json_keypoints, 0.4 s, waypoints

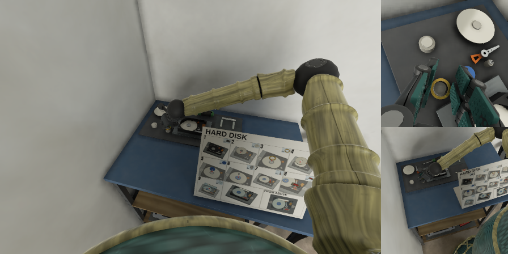R 789 33 60, 51 26 -82, 46 -89 1, 31. Base. Head -8 46. Camera 130 -11 698, 69 -9 -72, -13 -99 0
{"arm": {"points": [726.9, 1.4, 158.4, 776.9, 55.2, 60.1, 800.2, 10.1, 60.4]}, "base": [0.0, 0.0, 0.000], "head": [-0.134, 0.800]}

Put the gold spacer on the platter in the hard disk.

{"arm": {"points": [727.9, -52.4, 186.2, 787.4, -13.0, 87.6, 799.3, -52.3, 87.6]}, "base": [0.3, 0.0, 0.000]}
